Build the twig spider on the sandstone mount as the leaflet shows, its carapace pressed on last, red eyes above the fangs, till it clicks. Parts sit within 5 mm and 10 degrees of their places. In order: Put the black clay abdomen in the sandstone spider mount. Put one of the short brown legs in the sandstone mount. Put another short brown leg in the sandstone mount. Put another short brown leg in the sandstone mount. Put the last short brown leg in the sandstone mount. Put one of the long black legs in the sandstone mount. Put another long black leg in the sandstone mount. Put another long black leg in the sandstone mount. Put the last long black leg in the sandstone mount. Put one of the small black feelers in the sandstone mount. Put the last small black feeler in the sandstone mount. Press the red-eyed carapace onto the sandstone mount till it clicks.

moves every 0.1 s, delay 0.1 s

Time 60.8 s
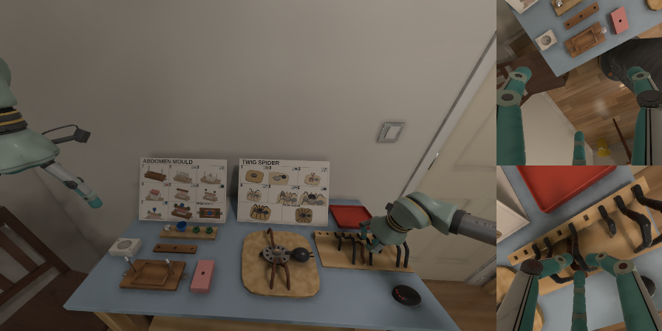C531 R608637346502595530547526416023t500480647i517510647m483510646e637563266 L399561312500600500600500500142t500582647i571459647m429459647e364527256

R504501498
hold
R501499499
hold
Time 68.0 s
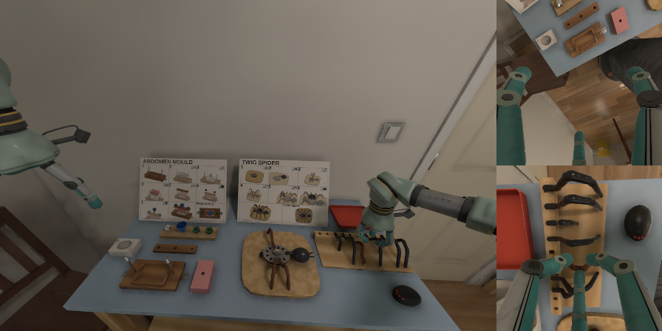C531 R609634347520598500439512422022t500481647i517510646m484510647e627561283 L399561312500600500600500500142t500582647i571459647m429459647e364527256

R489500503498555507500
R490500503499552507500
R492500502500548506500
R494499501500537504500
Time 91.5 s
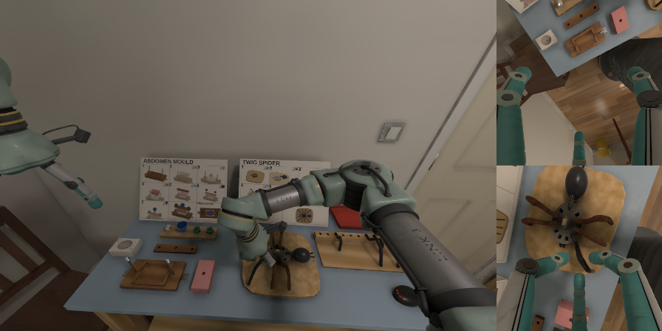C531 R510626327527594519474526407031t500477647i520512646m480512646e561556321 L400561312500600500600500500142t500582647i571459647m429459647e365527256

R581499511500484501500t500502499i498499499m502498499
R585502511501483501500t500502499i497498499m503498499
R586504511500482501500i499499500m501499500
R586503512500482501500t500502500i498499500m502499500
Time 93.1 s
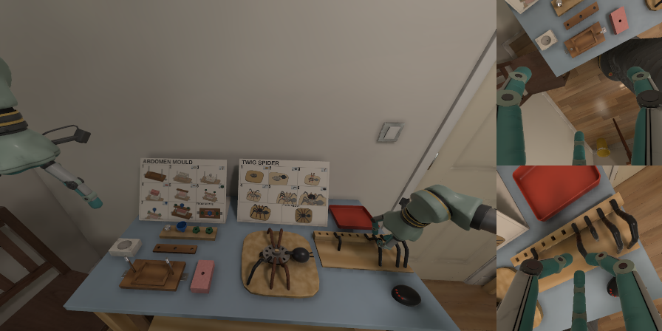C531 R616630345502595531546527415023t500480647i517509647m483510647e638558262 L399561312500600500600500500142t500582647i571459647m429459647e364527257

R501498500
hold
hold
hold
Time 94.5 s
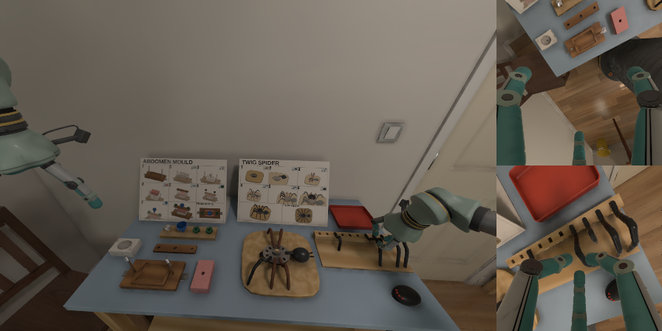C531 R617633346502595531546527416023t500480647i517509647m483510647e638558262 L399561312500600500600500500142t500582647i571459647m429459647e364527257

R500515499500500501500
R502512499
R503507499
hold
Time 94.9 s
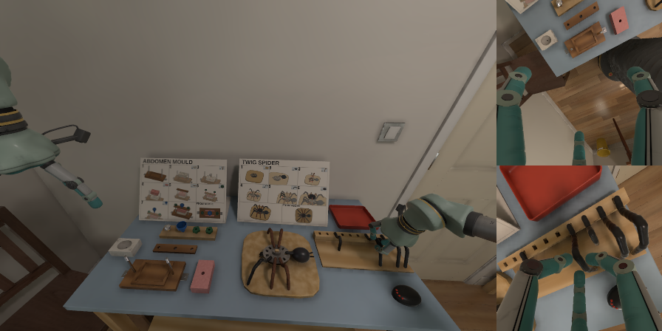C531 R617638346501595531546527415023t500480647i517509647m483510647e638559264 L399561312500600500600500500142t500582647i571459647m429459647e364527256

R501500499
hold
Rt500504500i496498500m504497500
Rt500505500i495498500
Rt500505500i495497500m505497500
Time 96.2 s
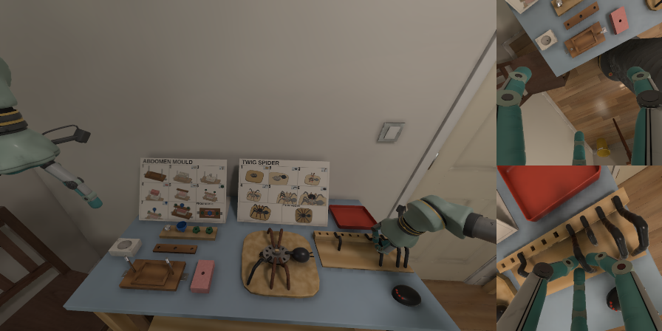C531 R617639346501595531546527416012t500491648i517510648m488507647e638560264 L399561312500600500600500500142t500582647i571459647m429459647e364527256

R500496499
R500492499
R500487499
R499481499
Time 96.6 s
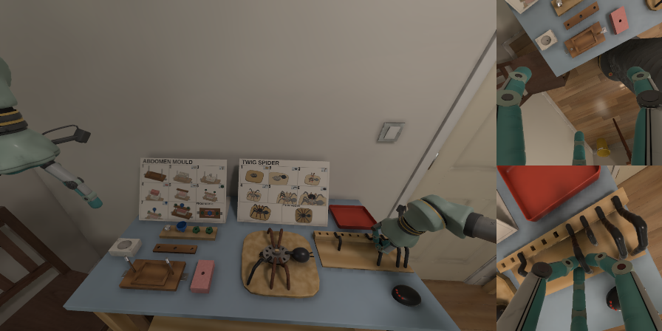C531 R617638346501595531546527415010t500491647i516510648m490506646e638560264 L399561312500600500600500500142t500582647i571459647m429459647e364527256

R499470499
R500461499
R500461499
R500468499
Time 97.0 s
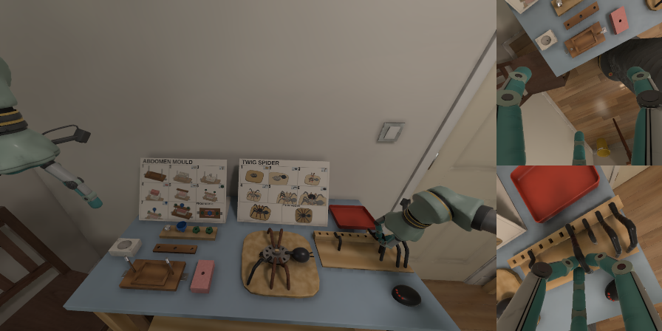C531 R617629346501595531546527416010t500491647i516510648m490505646e639557262 L399561312500600500600500500142t500582647i571459647m429459647e364527256

R499481499
Ri495495498m501500500
hold
hold
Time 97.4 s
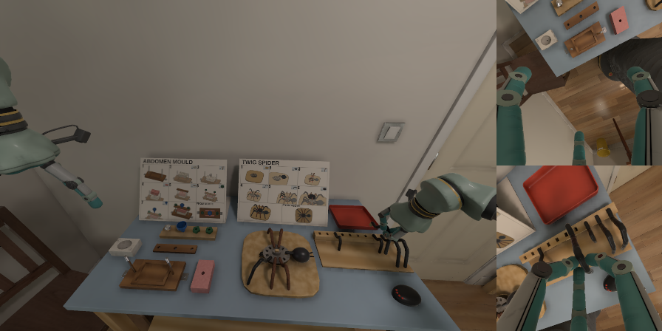C531 R617621346501595531546527416010t500491647i516510648m490505646e639555261 L399561312500600500600500500142t500582647i571459647m429459647e364527257

R493498497500498499500
R485498494499495499500
R468498490499490499500
R453498485499486499500
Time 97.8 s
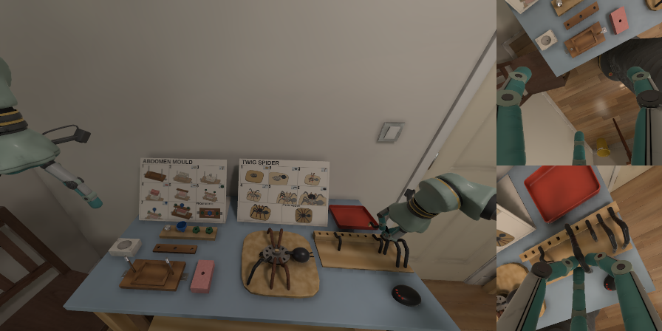C531 R615621345501595531548526416010t500491647i516509648m489505646e639555261 L399561312500600500600500500142t500582647i571459647m429459647e364527256

R439498481499483499500e495493512
R432498479499481498500
R429498478499480498500
R428498477499479498500
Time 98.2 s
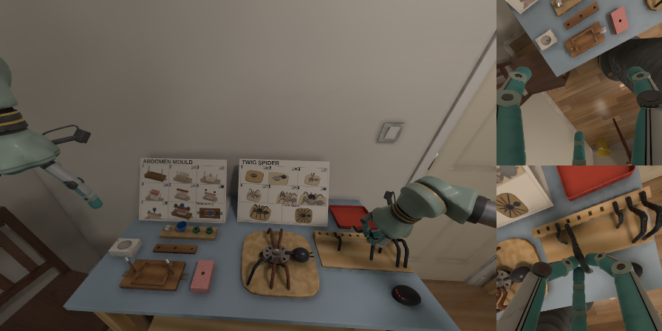C531 R597621340497596529564525427010t500491647i516509648m489505646e637553264 L399561312500600500600500500142t500582647i571459647m429459647e364527257

R428498477500479499500
R428498478500479499500e478490538
R428498477500479498500e473488543
R429498478500479498500e466487547
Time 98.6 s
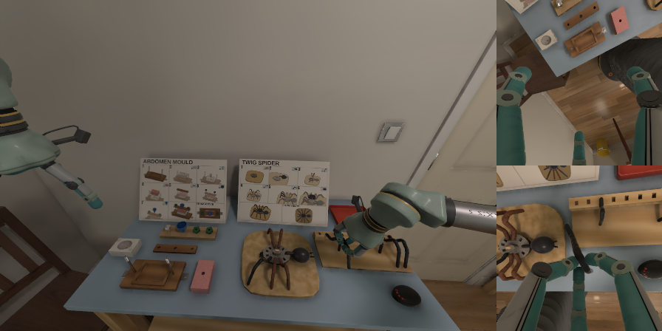C531 R571621332492596528581522445010t500491647i516509648m489505646e632551275 L399561312500600500600500500142t500582647i571459647m429459647e364527256

R434501479500480498500
R441505481499482499500
R456516485500487499500
R471525490500491500500
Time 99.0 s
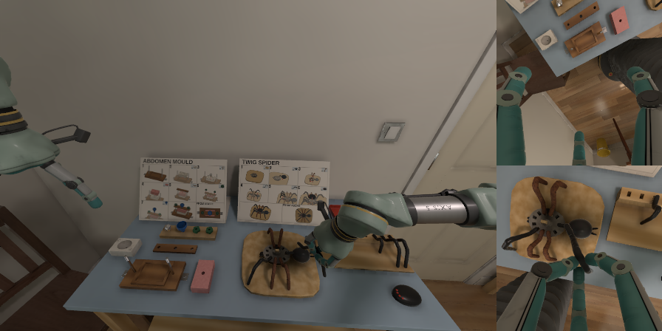C531 R548621324489596525592520466010t500491647i516509648m489505646e620547291 L399561312500600500600500500142t500582647i571459647m429459647e364527256

R487527494
R496522497
R500513498
hold
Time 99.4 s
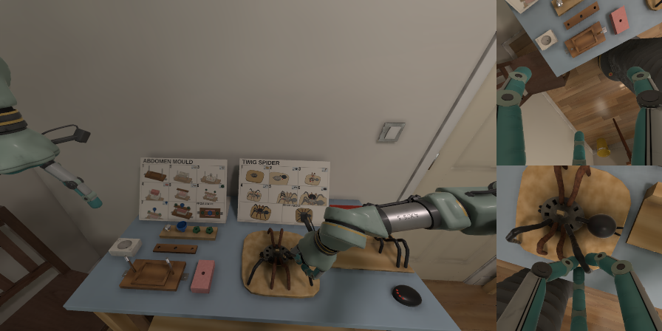C531 R540630322487596524595519474010t500491647i516509648m489505646e614552297 L399561312500600500600500500142t500582647i571459647m429459647e364527256

hold
hold
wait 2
R502499499
R503499499
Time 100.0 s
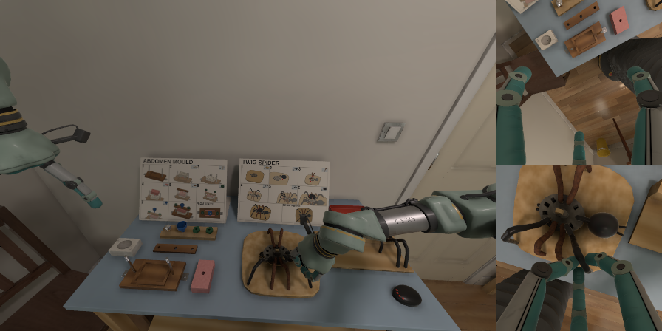C531 R540632322487596524594520474010t500491647i516509648m489505646e614554298 L399561312500600500600500500142t500582647i571459647m429459647e364527256

hold
hold
hold
R500499499501500499500
R500500499502500498500
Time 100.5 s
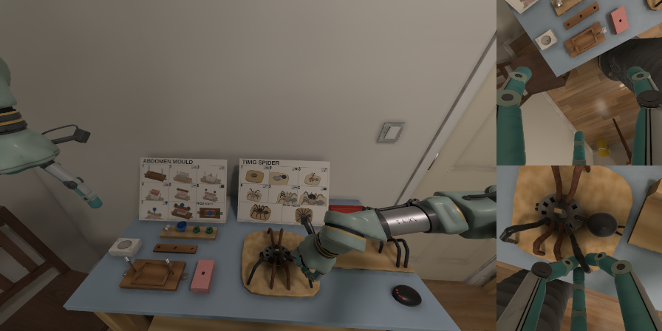C531 R540632322487596524594520474010t500491647i516509648m489505646e614554297 L399561312500600500600500500142t500582647i571459647m429459647e364527256

R500500499504499498500
R500501498505499497500
hold
R500501498
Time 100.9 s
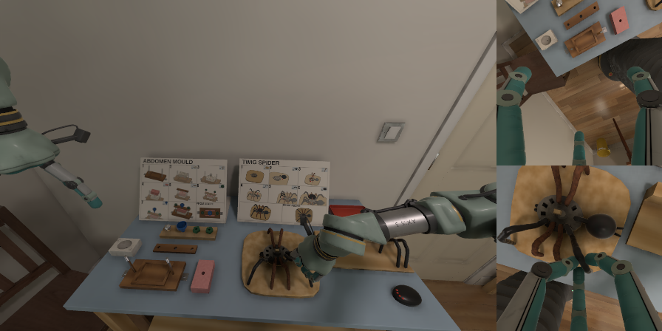C531 R540632322489595528595518475010t500491647i516509648m489505646e613553298 L399561312500600500600500500142t500582647i571459647m429459647e364527256

R501503499501500499500
R501506499
R501507499
R501506499
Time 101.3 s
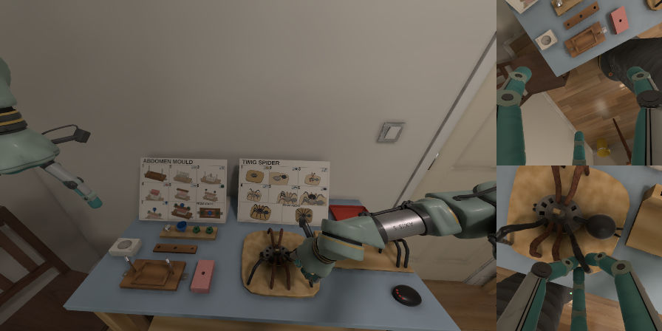C531 R540633322491595530595517476010t500491647i516509648m489505646e612554300 L399561312500600500600500500142t500582647i571459647m429459647e364527256

R501503499
hold
hold
hold
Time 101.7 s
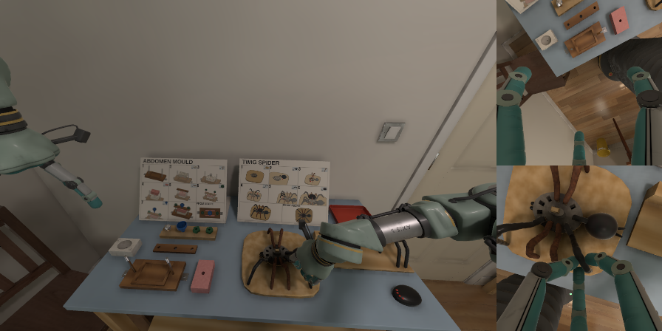C531 R540635322491595530596517476010t500491647i516509648m489505646e612555300 L399561312500600500600500500142t500582647i571459647m429459647e364527256

R501501498
R501502498501500500500
R501503498
R501503499t500501499i496497498m501500499
Rt500501500i499499500m501500500
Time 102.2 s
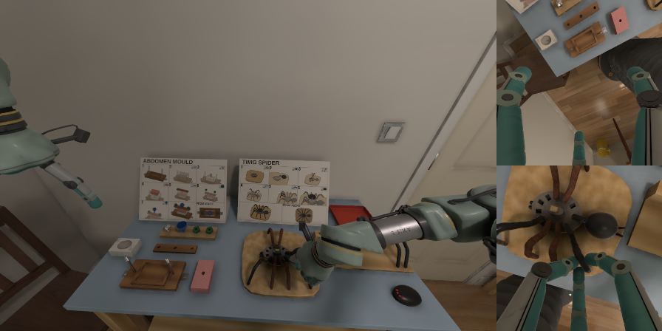C531 R540636322491595531596517476010t500491647i516509648m489505646e612556300 L399561312500600500600500500142t500582647i571459647m429459647e364527256

Rt500499500i501501500m499501500
Rt500498500i502502500m497502501
Rt500496500i502502500m496503501
Rt500495500i503502500m495503500
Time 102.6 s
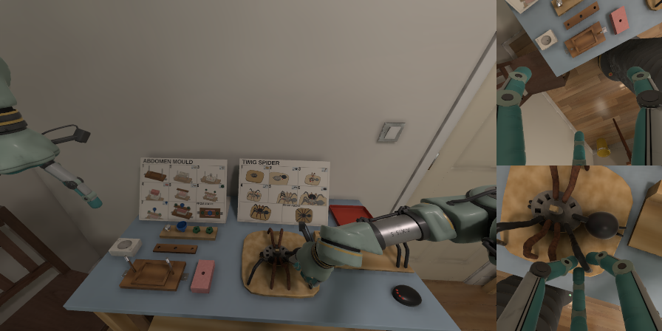C531 R540637322491595530596517476014t500489647i518510648m488506646e612557300 L399561312500600500600500500142t500582647i571459647m429459647e364527256

Rt500487500i508505499m490506500
Ri504503499m492505500
Ri501501499
hold
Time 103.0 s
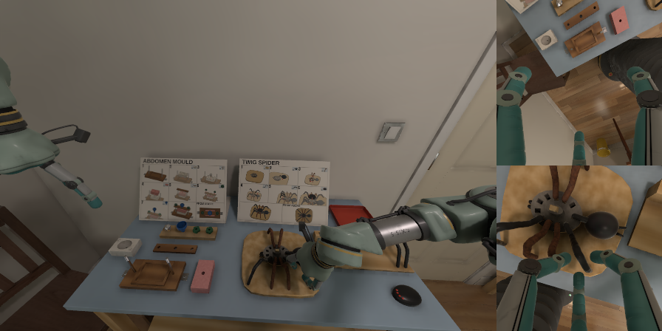C531 R540637322491595530596517476033t500477647i523514647m480511646e612557300 L399561312500600500600500500142t500582647i571459647m429459647e364527256

hold
R500497498
R499494498
R500487498
R503478499500499499500t500505500i496497500m504498500
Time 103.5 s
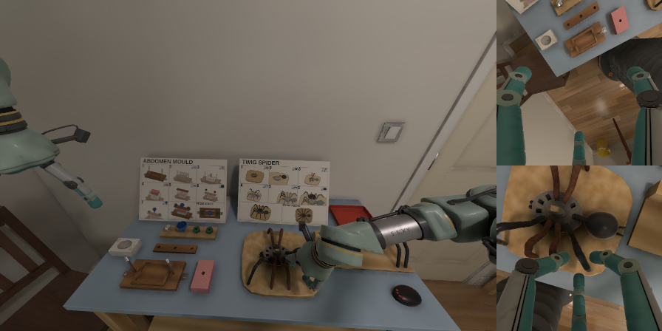C531 R540636321491595531596517476034t500475647i522513647m478512647e612556300 L399561312500600500600500500142t500582647i571459647m429459647e364527256

R513470502i495497500
R527466505500498498500m504498500e521474476
R548476510500497498500t500503499i496498498m503498499e535481460
R565489514500496497500t500501500i499499500m501500500
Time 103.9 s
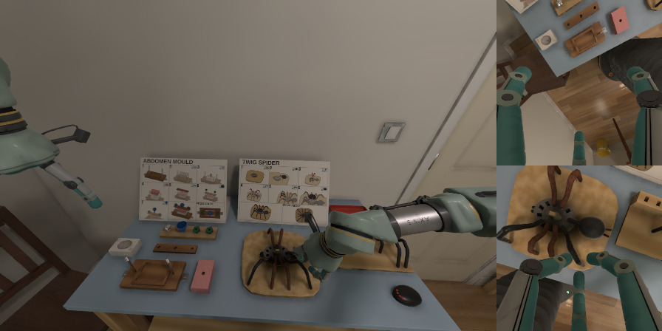C531 R546626323492595530596515477025t500480647i518510647m482510647e616550296 L399561312500600500600500500142t500582647i571459647m429459647e364527256

R578500517500496497500m501500500
R583504518500496496500
R584504519500495496500
R583505519501495495500
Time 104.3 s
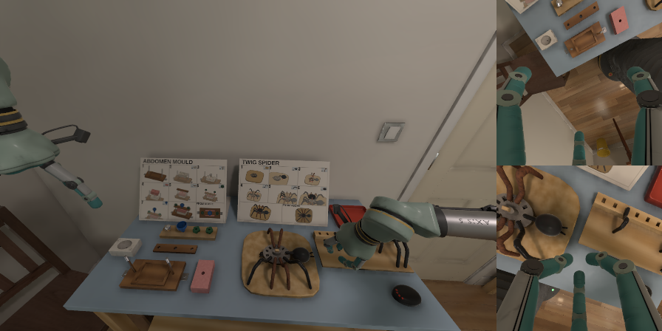C531 R572626329494595530598512482023t500481647i517510647m483510646e630549277 L399561312500600500600500500142t500582647i571459647m429459647e364527256

R583504519501495495500
R583505518501495495500
R584504518501495495500
R583504518501495495500
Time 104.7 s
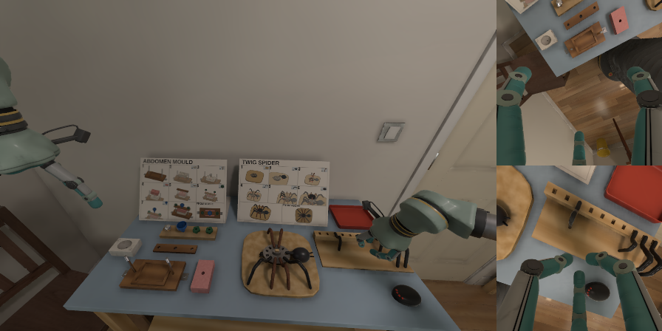C531 R601628337497595530599507488023t500481647i517510647m483510646e639553262 L399561312500600500600500500142t500582647i571459647m429459647e364527257

R579504517501495495500
R572503516501495495500
R556502511
R538501508501497497500
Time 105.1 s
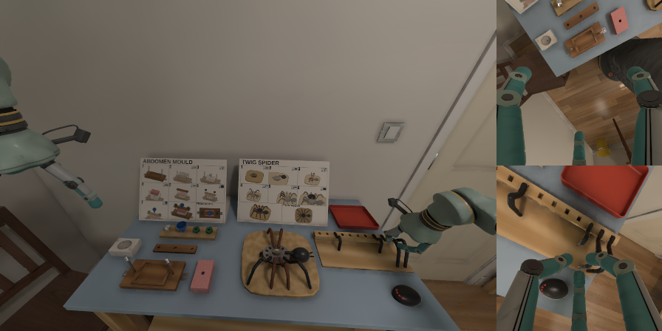C531 R628630343500595531600502494023t500481647i517510647m483510646e640556257 L399561312500600500600500500142t500582647i571459647m429459647e364527257

R519500504
R507499501
hold
hold
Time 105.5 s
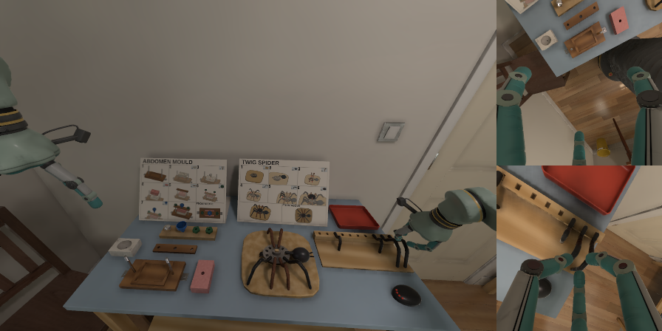C531 R636630345501595531600500496023t500481647i517510647m483510646e640557258 L399561312500600500600500500142t500582647i571459647m429459647e364527256

hold
hold
R499498499
R498498499
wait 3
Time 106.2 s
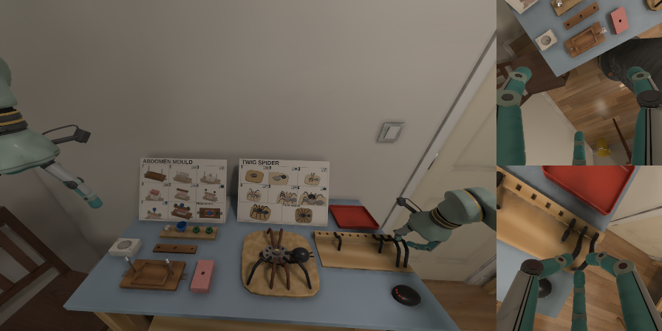C531 R636630345501595531600500496023t500481647i517510647m483510646e640557258 L399561312500600500600500500142t500582647i571459647m429459647e364527256

R499501499
R498505499
R498510499
R498514499499500500500
R499515498
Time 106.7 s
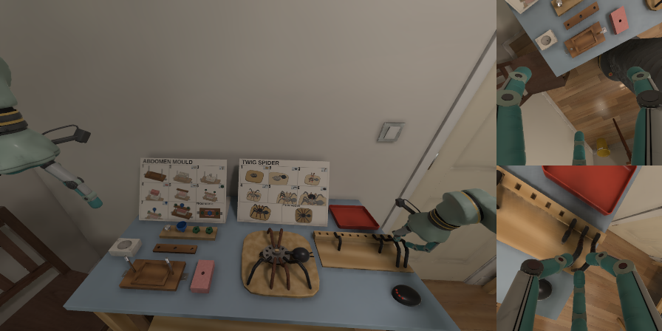C531 R635632345501595532600500496023t500481647i517510647m483510646e640557258 L399561312500600500600500500142t500582647i571459647m429459647e364527257

R499514498
R500511498
R500508499
hold
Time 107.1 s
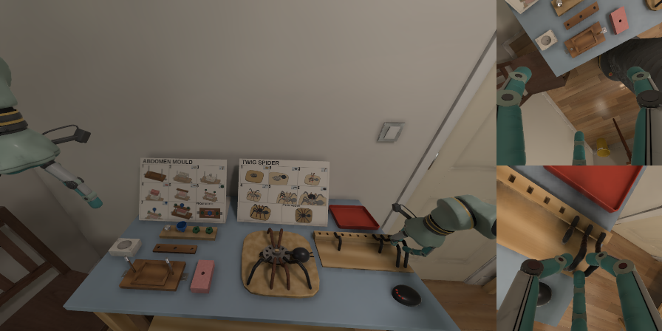C531 R635637345501595530600500496023t500481647i517510647m483510646e639558259 L399561312500600500600500500142t500582647i571459647m429459647e364527256

hold
hold
Rt500505500i495498500m503498500
Ri495497500m504498501
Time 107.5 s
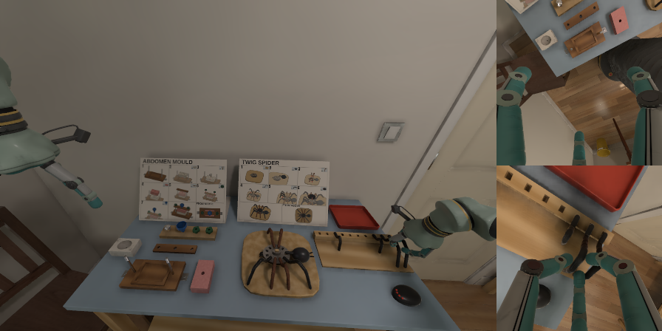C531 R635639345501595530600500496023t500481647i517510647m483510646e639559260 L399561312500600500600500500142t500582647i571459647m429459647e364527256

Rt500505500i494497499m504498500
Rt500500499i494496499m505497500
Rt500500499i494496499m501499499
Ri495496499
